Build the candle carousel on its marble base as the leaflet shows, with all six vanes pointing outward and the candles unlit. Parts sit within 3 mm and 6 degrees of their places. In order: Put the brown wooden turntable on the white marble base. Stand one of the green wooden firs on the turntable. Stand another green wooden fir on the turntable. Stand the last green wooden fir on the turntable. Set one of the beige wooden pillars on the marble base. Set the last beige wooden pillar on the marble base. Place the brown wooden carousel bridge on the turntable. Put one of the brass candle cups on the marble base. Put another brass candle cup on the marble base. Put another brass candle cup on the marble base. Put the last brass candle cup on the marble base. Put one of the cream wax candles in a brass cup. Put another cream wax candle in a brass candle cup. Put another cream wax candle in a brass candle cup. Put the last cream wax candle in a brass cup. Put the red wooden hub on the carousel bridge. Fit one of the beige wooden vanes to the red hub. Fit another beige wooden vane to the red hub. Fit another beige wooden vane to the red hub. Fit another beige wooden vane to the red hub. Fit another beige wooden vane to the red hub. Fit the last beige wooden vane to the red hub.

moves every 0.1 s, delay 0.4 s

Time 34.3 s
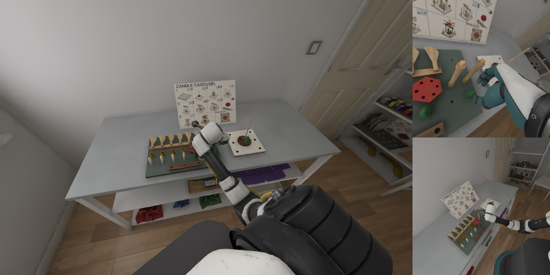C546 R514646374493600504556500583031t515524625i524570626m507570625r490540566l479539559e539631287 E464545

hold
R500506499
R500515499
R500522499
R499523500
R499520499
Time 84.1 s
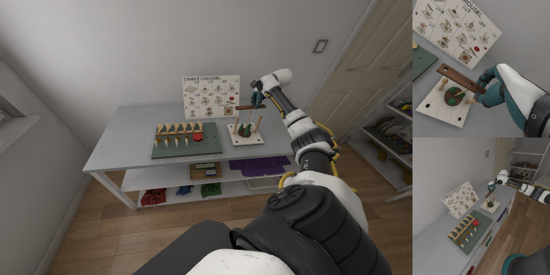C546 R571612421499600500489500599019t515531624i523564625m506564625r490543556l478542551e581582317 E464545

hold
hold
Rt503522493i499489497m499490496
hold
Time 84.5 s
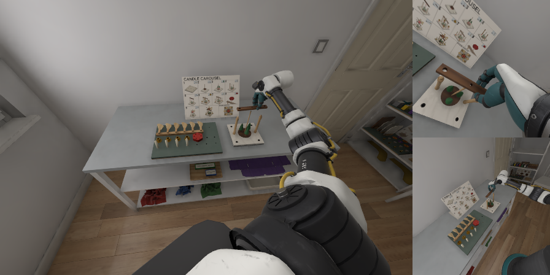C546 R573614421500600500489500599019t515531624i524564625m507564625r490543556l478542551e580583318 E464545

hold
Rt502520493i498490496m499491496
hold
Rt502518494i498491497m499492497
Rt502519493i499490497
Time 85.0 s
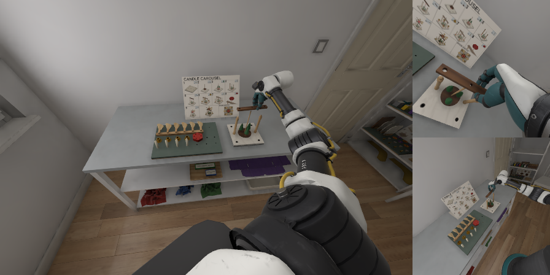C546 R573615422500600500489500599019t515531624i524564625m507564625r490543556l478542551e580583318 E464545

Rt502522492i499489497m500490496
hold
Ri498488497
hold
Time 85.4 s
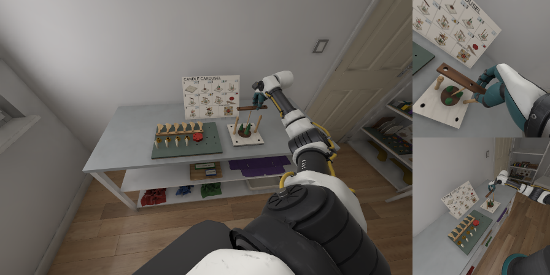C546 R573615422500600500489500599019t515531624i523564625m506564625r490543556l478542551e580583318 E464545

hold
hold
R499501497501500501500t502520493i499489496
R499504496502500503500
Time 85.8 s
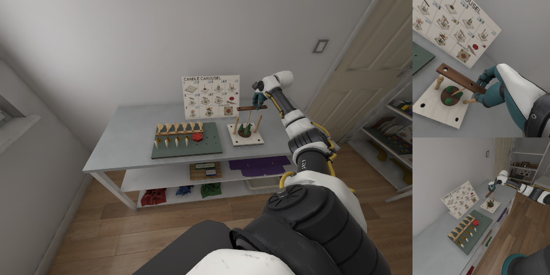C546 R573615422500600500489500599019t515531624i524564625m507565625r490543556l478542551e580583318 E464545

R500505496
R501504497
R499504498
R499505498
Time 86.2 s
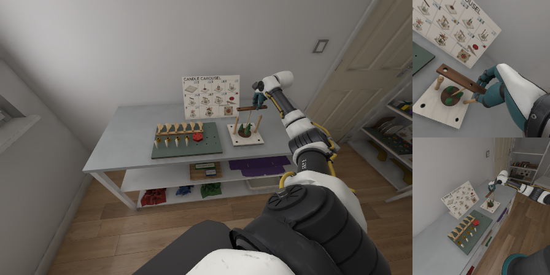C546 R572615422499600501489499599019t515531624i524564625m507565625r490543556l478542551e581583318 E464545

hold
hold
hold
R500505498
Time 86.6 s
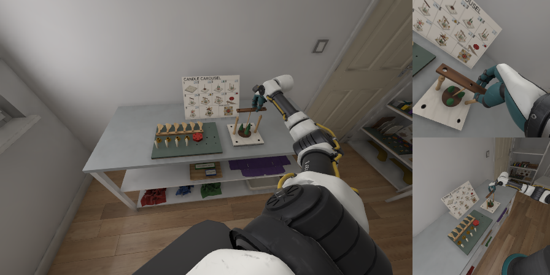C546 R572618421497600502489498599019t515531624i524564625m507564625r490543556l478542551e583583316 E464545

R500512498
R499514498
R499512498
R499508498
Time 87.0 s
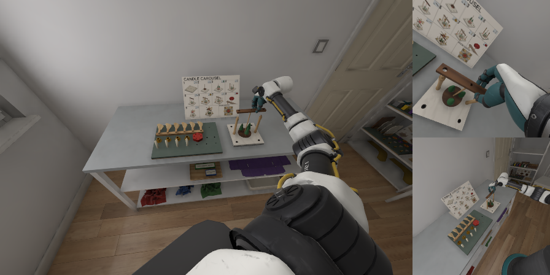C546 R572619421497600502489498599019t515531624i524564625m507564625r490543556l478542551e583583316 E464545

R500503498
R500499498
hold
hold
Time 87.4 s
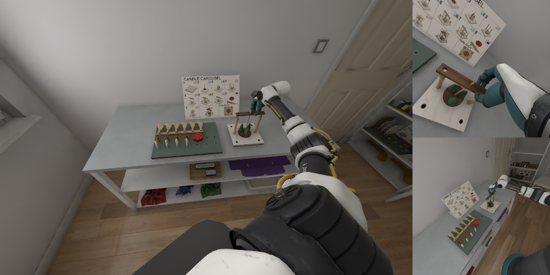C546 R572625421497600502489498599019t515531624i524564625m507564625r490543556l478542551e581586315 E464545

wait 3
R499499498500501500500t503521493
R500500499
R500502499500501500500
R499503498
R499504498
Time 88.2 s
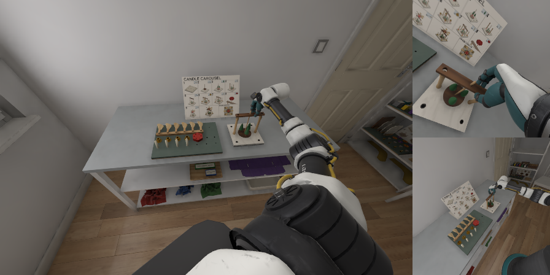C546 R572627421497600502489498599019t515531624i524564625m507564625r490543556l478542551e581586315 E464545

R499504498
R499503498
R500501498
hold
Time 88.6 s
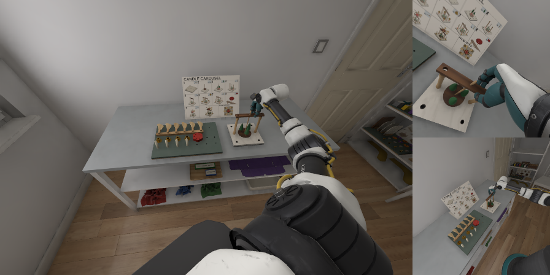C546 R573628421497600502490498600019t515531624i524564625m507564625r490543556l478542551e580587316 E464545

hold
hold
Rt501511497i499494498m500495498
R499496498t501500500i500499500m500499500
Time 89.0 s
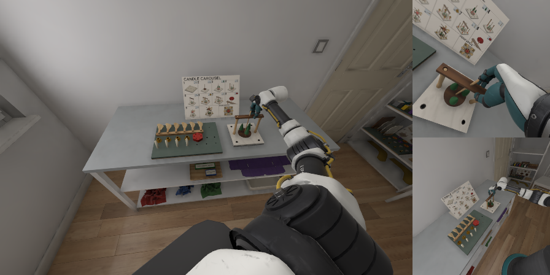C546 R572630421497600502490498600019t515531624i524564625m507564625r490543556l478542551e580588315 E464545

Rt500498500i500502500m500502500
R500496498t500496500i500504500m500504500
R500491498t500494500i500506500m500506500r500499502l500499501
R497485498r500500504l501497503
R483485496t500497500r500499504l500499504
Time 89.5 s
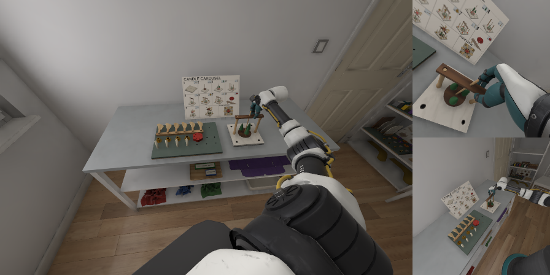C546 R572630421497600502490498600021t516529624i524565625m507565625r490543556l478542551e580588315 E464545

R466488493500499500500r500497504l500499503
R450490491500496500500i499500500r500497504l500501504
R440490490500493500500r500499504l501499505
R436491490500490500500r500501504
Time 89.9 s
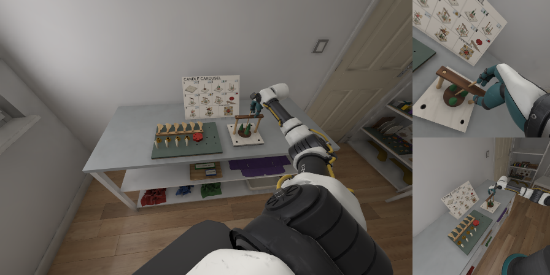C546 R572627421497600502490498600032t516524624i524570625m507570625r490543558l478541552e581587315 E464545

R435494490500487499500r500500502
R436499489500483499500r500500502
R437506488499480500500
R441515489499477500500
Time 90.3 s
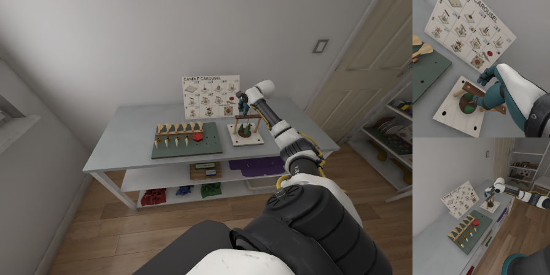C546 R550623418498600502483498599033t515523624i523571625m507571625r490540564l479539558e576592316 E464545

R444523489500474499500
R444525489500473499500
R442524489500475499500
R441521490500481500500
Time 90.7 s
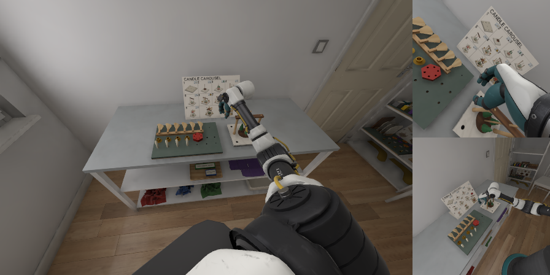C546 R526623414498600501462499592033t515523624i523571625m507571625r490540566l479539559e559602319 E464545

R441520490501487500500
R443525491
R449531492
R462533493500500500500
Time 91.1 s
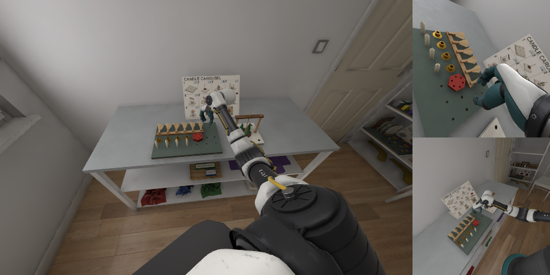C546 R498635409500600500427500569033t515523624i523571625m507571625r490540566l479539559e540607320 E464545

R475531494
R488521496
R497510498
R500503499
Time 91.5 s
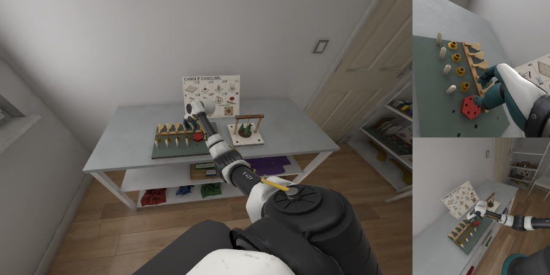C546 R477646406500600500422500562033t515523624i523571625m507571625r490540566l479539559e521609318 E464545

R500501498
hold
hold
R500504498t500503500i500499500m499499500
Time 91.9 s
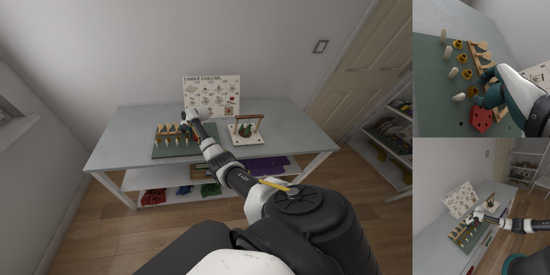C546 R470657405500600500422500562033t515523624i523571625m507571625r490540566l479539559e515610316 E464545

R500509498t500508498i500497499m499496499r500500498l500500499
R500510498t500503500i500499500m500499500r500500499l501500500
R500507499t499498500m500499500r500500501l500500501
R500504498r500500501l500500501
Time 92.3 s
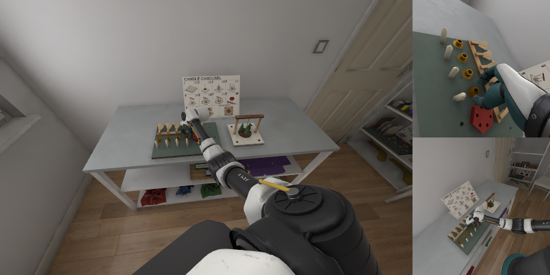C546 R470657405500600500422500562033t515523624i523571625m507571625r490540566l479539559e515610316 E464545

hold
hold
R500497499
R500498499t500504500i500495500m500496500
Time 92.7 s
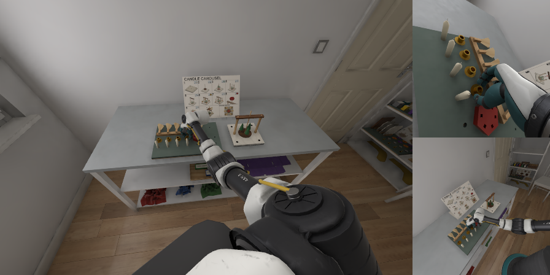C546 R470662405500600500422500562028t515527624i523570625m506569625r490540565l479539559e515610315 E464545

R500499499
Rt500504500i500495500m500496500
R500499499t500504500i500495500m500496500
Ri500495500m500496500
Rt500503500m500496500
Rt500503500
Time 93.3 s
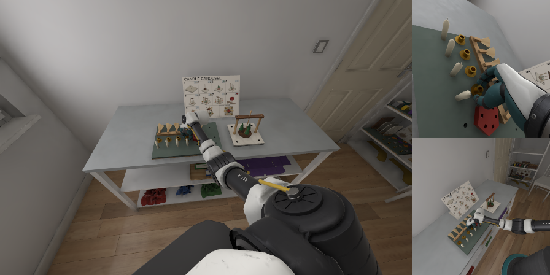C546 R470662405500600500422500562025t515527624i523566625m506566625r490540566l479539560e515610315 E464545

Rt500503499i500498499m500499499l500500499
R500496498t501507498i499496499m500498499r500500497l500500497
R500487498t501509497i499495498m500497498l501500497
R501477498t501509498i499494499m500496499r500500497
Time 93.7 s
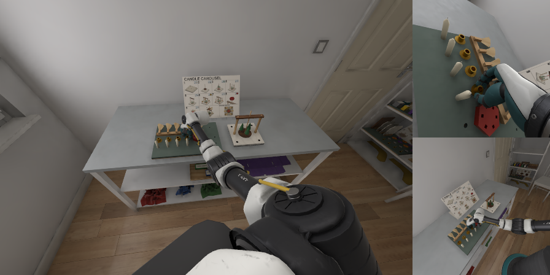C546 R470663405500600500422500562016t515530624i524561626m506561625r490540566l479539560e515610316 E464545

R508471495r500500497l501501497
R519470490t501509498m500495499r500500497
R533477484500496500500t501510497i499494498m500495498r500500497
R543486479500492500500r500500497l500500498
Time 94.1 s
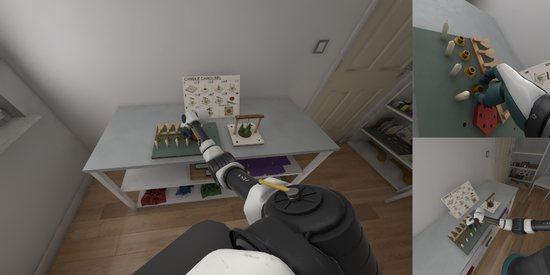C546 R470659405500600500422500562014t515532624i523561625m506561625r490540564l479539557e515610315 E464545

R545499477499487500500t501509497m500496498l500500498
R541508479499483500500t501508498i499495498r500501497l500500498
R531511484500486500500m500497499l500501498
R520509489500491500500t501509497
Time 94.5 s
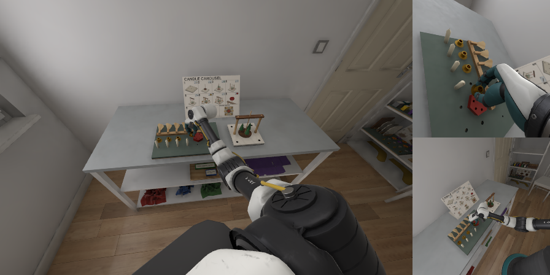C546 R481649400500600501420500559013t515532624i524560626m506560625r490540560l479540554e525614314 E464545

R509504494499495500500t501510497r499501499
Rm500496498l500501499
Rt501511497i499494498r499501499
R500498499m499495498r500502499
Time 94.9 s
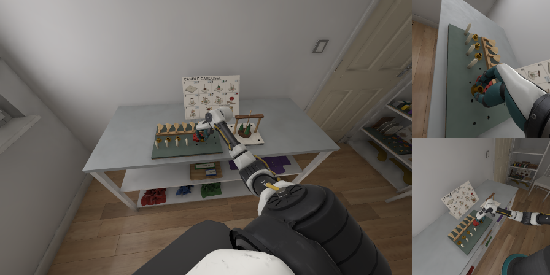C546 R496653393500600501409500542014t515531624i523560625m506560625r491541557l479541552e545616311 E464545

Rt501512497i499493498
hold
R500499499m500495498
R501499499t501511497
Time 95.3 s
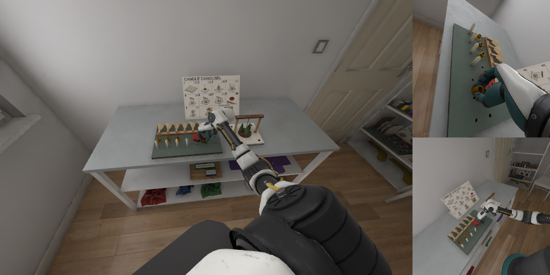C546 R498654392500600500408500540014t515532624i523560625m507560625r490542556l478542551e548616311 E464545

Rt501510497i499494498m500496498
Rt500509497
Ri499495498
Rt500508498m500497499
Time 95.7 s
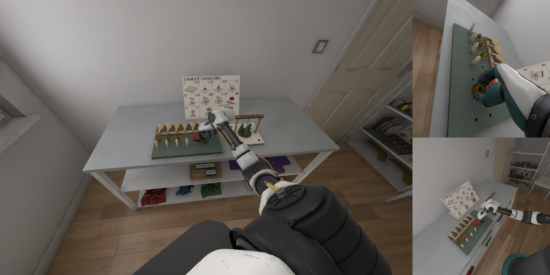C546 R498654392500600500408500540013t515532624i524560625m506560625r490543556l478542551e547616311 E464545

Rt501509497 B502497500
Rt501511497i499494498m500495498 B506489500
Rt502512497 B513478499
Rt501512497i499493498m500494498 B520466499
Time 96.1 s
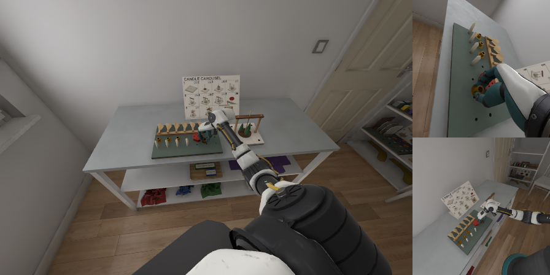C546 R498654392500600500408500540013t515532624i524560625m506560625r490543556l478542551e548616311 E464545

B525458499
B529451498
B530448498
Rt501510497i499494498m500496498 B530447498
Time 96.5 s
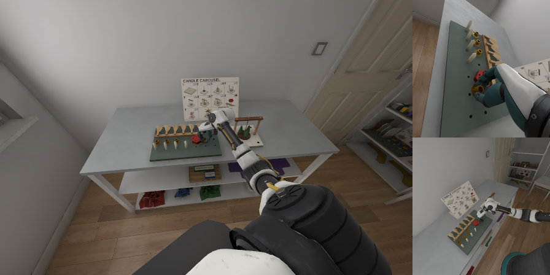C546 R499653393500600500408500540013t515532624i524560625m506560625r490543556l478542551e549616313 E464545

Rt501509497 B529450499
Rt501508498i499495499 B525457499
B521464499
Rt501509498 B515474499
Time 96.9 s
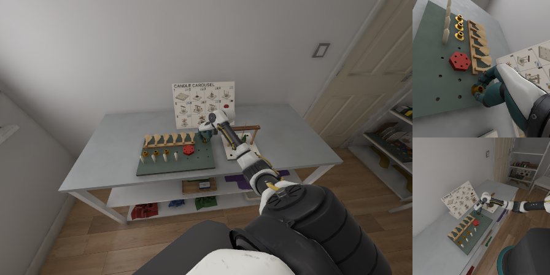C546 R498654392500600500408500540013t515532624i524560625m506560625r490543556l478542551e546615307 E464545

B509486500
Rt501508498m500497499
Rt501507498i499496498
Rm500498499
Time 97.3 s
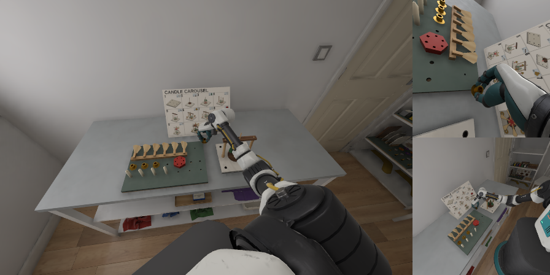C547 R497654391500600500408500540014t515531624i524560626m506560625r490543556l478542551e546616307 E464545

Rt501506498r500500501l500500501
Rt501507498i499496499m500497499
Rt501510497i499495498m500496498
Rt502512497i499493498m500495498
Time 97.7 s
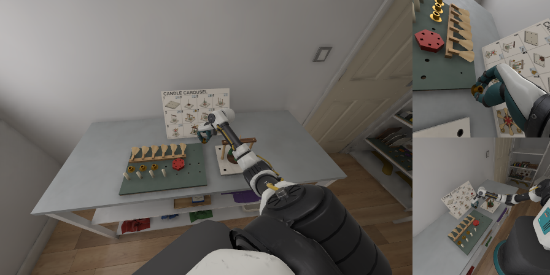C546 R498654391500600500408500540014t515531624i524560625m506560625r490543556l478542551e548616310 E464545

R499497498r500500499
Rt502513496m500495498
Rt501512497l500500499
R501498499
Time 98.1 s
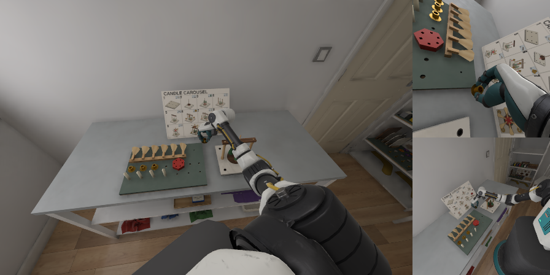C546 R498654392500600500408500540014t515532624i524560625m506560625r490543557l478542551e548615310 E464545

R511495499500499500500t501510497i499494498
R524491498500498500500m500496498
R538487497500496500500t501509498m500496499
R549485496500495500500t501508498i499495499
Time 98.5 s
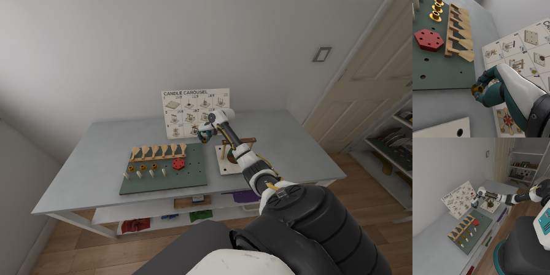C546 R498654392500600500408500540013t515532624i524560625m506560625r490543556l478542551e548616311 E464545

R555483496501494500500
R557484496500493500500t501508498m499497499
R557488497500493501500t501507498i499496499
R557494497500493501500t501505499m500498499r500500501l501500501
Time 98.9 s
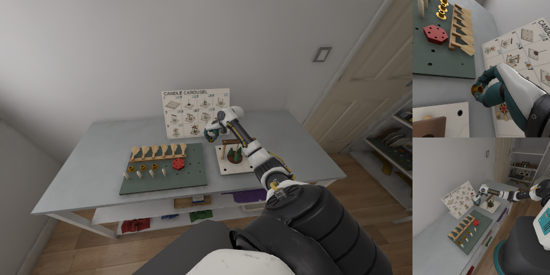C546 R510651392500600500407500536014t515532624i524560625m507560625r490543556l478542551e558612311 E464545

R556502496500492500500t501504499i499497499r500499502l501499502
R555510496500492500500
R543518496500494500500m500499499r500499502l501499502
R528523497500495500500t500504499r500499502
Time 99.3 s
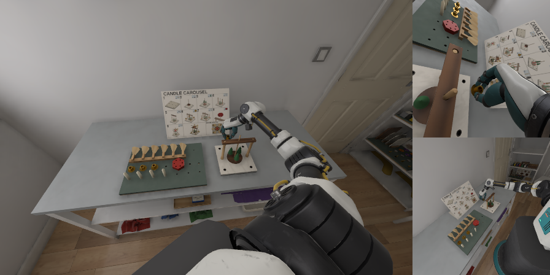C546 R532646391500600501404500528014t515532624i524560626m506560625r490543556l478542551e580596311 E464545

R513519498t500505499
R503510498t500506498m500498499
R499504498t501507498r500501499
R499501498i499496498l500501499
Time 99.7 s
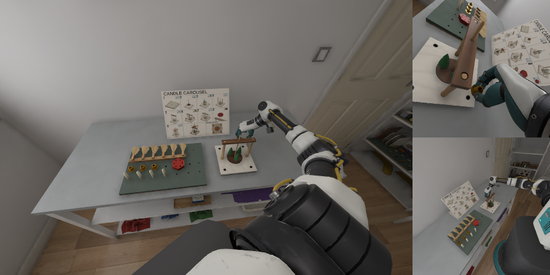C546 R556652390499600501401499516015t515531624i524560626m507561625r490542558l479541553e586587310 E464545

Rt501508498i499495498m500497499r499501498
Rt501509498i499494498m499496499l500501498
Rt501511497m499495498r500501498
Ri499494498
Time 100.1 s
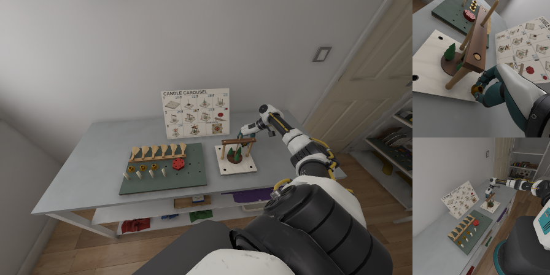C546 R558657390499600501401499515014t515531624i524560626m507561625r490542559l479540553e583591311 E464545

Ri499493498
Rm500496499
hold
Rt501510497i498494498
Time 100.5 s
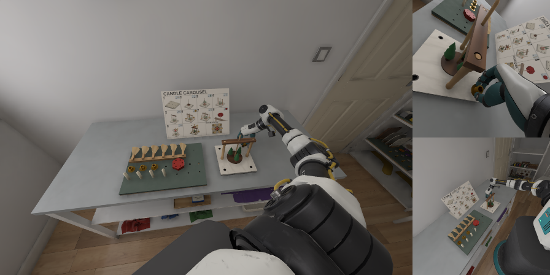C546 R558657390499600501401499515013t515532624i524560625m506560625r490543557l478542552e582591311 E464545

R499497498t501509497
Rt501508498i499495499
Rm500497499
R499498499
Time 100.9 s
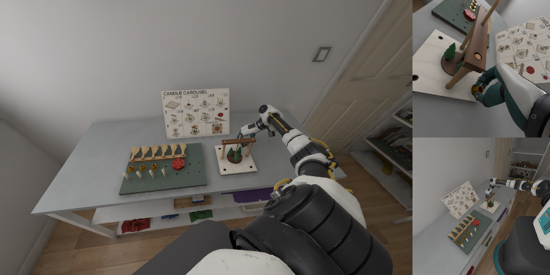C546 R558657390499600501401499515013t515532624i524560625m506560625r490543556l478542551e582591311 E464545

Rt501508498
R499498498t501507498
Rt501506499i499496499m500498499
Rt501505499r500499501l500499501
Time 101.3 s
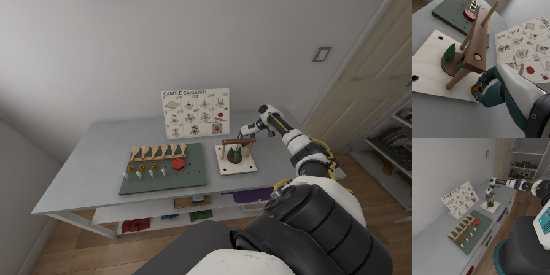C546 R558657390499600501401499515014t515532624i524560626m506560625r490543556l478542551e583591311 E464545

Rr500499502l500499502
Rt501505499i499497499
Rt500504499m501499500r500499502l501500502
Rr500499502
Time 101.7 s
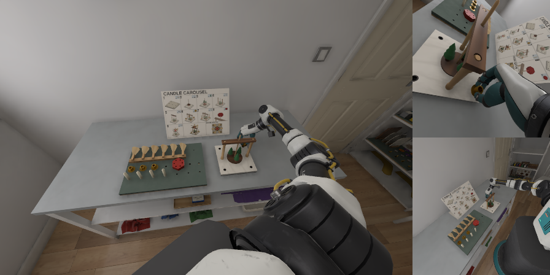C546 R558657390499600501401499515014t515531624i524560626m506560625r490543556l478542551e583591311 E464545

Rt500503499l501499502
Ri500498499r500500502
hold
Rt501505499l500500501
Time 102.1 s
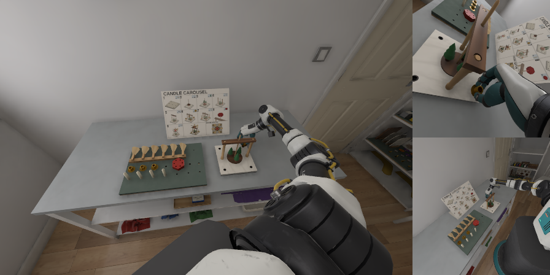C546 R558657390499600501401499515015t515531624i524560626m506560626r490542559l479541554e583591311 E464545

Rt501507499i499497499m499498499
Rt501508498i499496499m499497498r499500499l500501499
Rt501507498r499501498l500501498
Rt501506498r500501497
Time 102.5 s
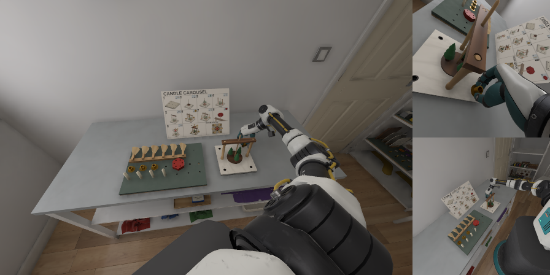C546 R558657390499600501401499515015t515530624i524560626m507561626r491541561l479540555e583591311 E464545

Rm500498499
Rt501507498i499495498m500497499l500500499
Rt501509498r500500498l500500498
Rt501510498i499494498m500496499l500501498
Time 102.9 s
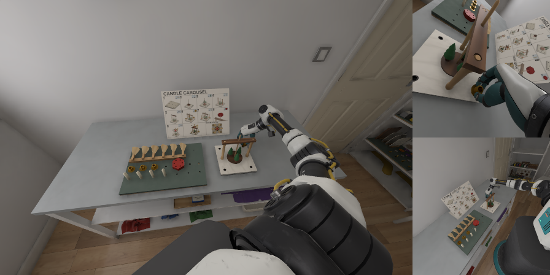C546 R558657390499600501401499515014t515532624i524560626m506560625r490541560l479541555e583591311 E464545

Rt501511497r499501498
R500499499500499500500t501510497
R500502500499499501500t500509497l500500499
R499504500498499502500t500507498i499495498
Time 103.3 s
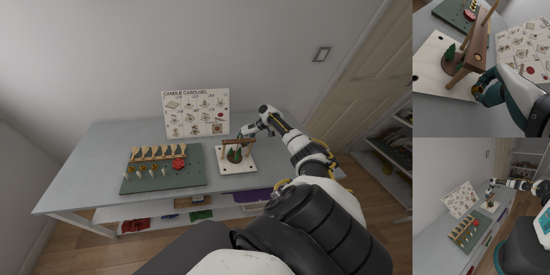C546 R558657390499600501401499515014t515531624i524560625m506560625r490542558l478541552e583591311 E464545

R499504500i499495499m500497499
R499503499l501500500
R499503498
R499503498t501507498l501500501
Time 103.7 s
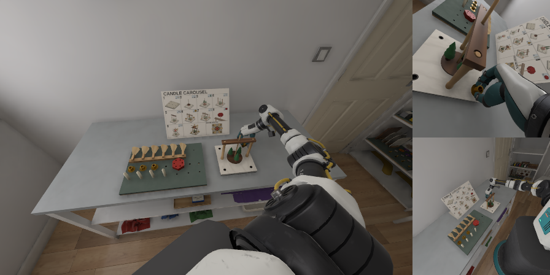C546 R558658390498600500401498514013t515532624i524560625m506560625r490543556l478542551e581592312 E464545

R499503498t501506499r500500501
R499503498t501505499i499496499m500498499r500499501
R500502498r500499501l500499501
R500501498t500505499i499497499r500499502l500499502
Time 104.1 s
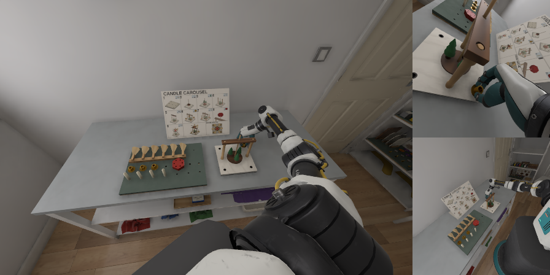C546 R558661391498600499401498513014t515532624i524560626m506560626r490543556l478542551e577594314 E464545

Rt500504499m500499499
Ri500497499r500500502
Rl501500501
Rt500506499m500498500
